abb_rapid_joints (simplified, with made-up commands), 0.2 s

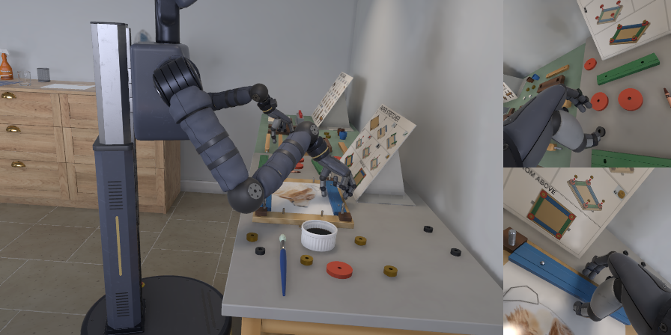R joints 28 21 -35 106 4 -93 52, 559 -162 36, 1 0 -100, 96 -29 1, 51, tips 15 14 124, 24 80 126, 7 79 125, -10 41 61, -22 40 54. L joints 27 56 -30 120 34 -82 52, 511 301 94, 1 0 -100, -98 -18 -1, 46, tips 15 -17 125, 24 -77 125, 6 -78 125, -10 -40 66, -22 -39 60. Torso joints 619. Base. Camera 30 -1282 501, 21 93 -31, 98 -21 4
T_ROB_R: MoveAbsJ [28.5,20.9,-35.1,105.8,3.9,-93.2,51.5], v10, fine, tool0;
T_ROB_R: g_MoveTo 50.9;
T_ROB_R: Set_thumb [14.7,13.8,124.4];
T_ROB_R: Set_index [24.2,79.8,125.6];
T_ROB_R: Set_middle [6.7,79.5,125.5];
T_ROB_R: Set_ring [-9.8,40.7,60.6];
T_ROB_R: Set_little [-21.6,39.8,53.5];
T_ROB_L: MoveAbsJ [27.0,55.5,-30.4,120.2,34.3,-82.5,51.6], v10, fine, tool0;
T_ROB_L: g_MoveTo 45.6;
T_ROB_L: Set_thumb [15.0,-16.8,124.5];
T_ROB_L: Set_index [23.6,-77.2,125.3];
T_ROB_L: Set_middle [6.4,-77.7,125.1];
T_ROB_L: Set_ring [-10.0,-40.3,65.8];
T_ROB_L: Set_little [-21.5,-39.1,59.6];
Set_torso [619.0];
Set_base [0.0,0.0,0.0];

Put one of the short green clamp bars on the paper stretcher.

T_ROB_R: g_MoveTo 49.0;
T_ROB_R: Set_thumb [14.7,16.8,124.4];
T_ROB_R: Set_index [23.2,78.8,125.6];
T_ROB_R: Set_middle [6.7,78.5,125.5];
T_ROB_R: Set_ring [-9.8,39.7,65.6];
T_ROB_R: Set_little [-20.6,38.8,59.5];
T_ROB_L: MoveAbsJ [26.6,55.9,-30.3,120.8,34.5,-82.2,51.5], v20, fine, tool0;
T_ROB_L: g_MoveTo 50.2;
T_ROB_L: Set_thumb [15.0,-12.8,124.5];
T_ROB_L: Set_index [23.6,-80.2,125.3];
T_ROB_L: Set_middle [6.4,-80.7,125.1];
T_ROB_L: Set_ring [-10.1,-40.0,65.6];
T_ROB_L: Set_little [-20.9,-39.0,58.9];
Set_base [0.2,0.0,0.0];
